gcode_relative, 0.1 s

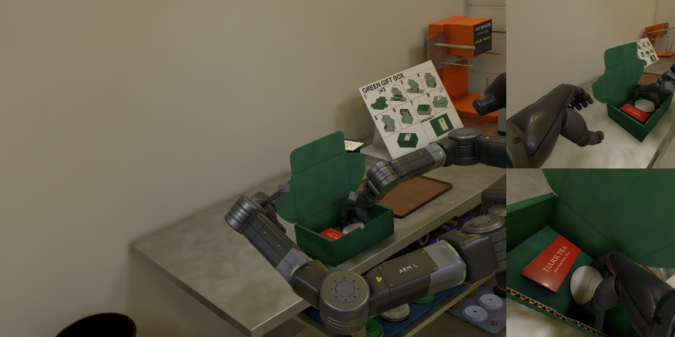R 565 40 18, 0 0 -100, 99 -11 0, 93, tips 15 -6 125, 21 102 126, 4 102 125, -13 99 121, -27 96 107. L 571 338 192, 5 -59 -81, -84 41 -35, 60, tips 15 -9 125, 21 -84 126, 4 -85 125, -12 -85 122, -27 -87 109. Base. Camera -475 1245 914, 71 -59 -38, -67 -73 -14

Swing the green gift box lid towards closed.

T1 G91 G1 X-0.2 Y0.3 Z9.1 A0.0 B0.0 C0.0 S96.0
T1 M100 (little) 0.0 1.6 -0.5
T2 G91 G1 X0.0 Y0.0 Z0.0 A0.0 B0.0 C0.0 S59.9
